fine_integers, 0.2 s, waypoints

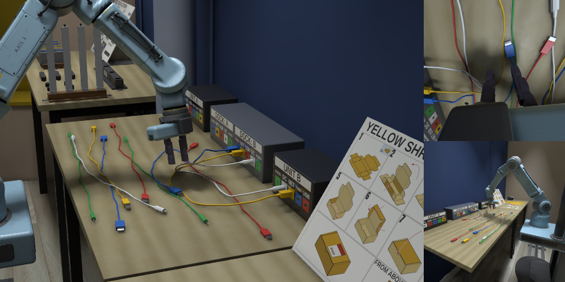R 551 -13 81, 8 -25 -97, -96 -29 0, 27. Base. Camera 126 -1389 608, 32 89 -32, 94 -34 0
55123,-1268,8124,23831,-17691,3184,2677,0,0,0

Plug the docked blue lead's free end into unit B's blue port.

55127,-1185,8100,23841,-17682,3184,2677,0,-2591,0
